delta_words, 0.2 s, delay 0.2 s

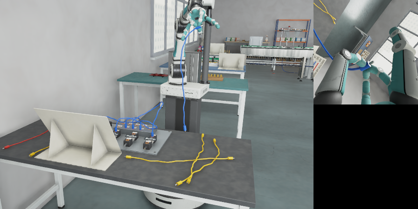R 205 8 1347, -4 52 -85, -41 -79 -46, 11, tips 0 -13 131, 89 -29 145, 7 11 132, -7 12 132, -90 -29 145. Base. Camera 1499, 0 29 96, 100 -1 0

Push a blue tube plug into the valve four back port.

R right 0 tipaway 0 close 11t500514489i500500500m493487490r507489490l500500500 B500500500
